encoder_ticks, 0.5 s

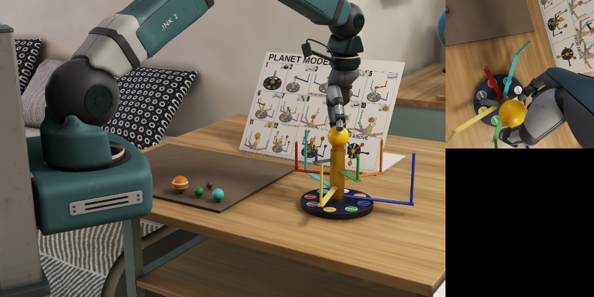R joints -14 50 66 63 -48, 632 124 990, -29 -53 -80, 38 70 -60, 37, tips 15 11 124, 15 82 125, 7 43 74. Torso joints 677. Base. Camera -169 -1032 1372, 40 87 -29, 91 -42 -3
1892,2617,2804,2769,1506,37,15,11,124,15,82,125,7,43,74,677,0,0,2048

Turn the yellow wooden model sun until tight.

1892,2617,2804,2769,1510,26,15,19,124,15,74,125,7,43,74,677,0,0,2048
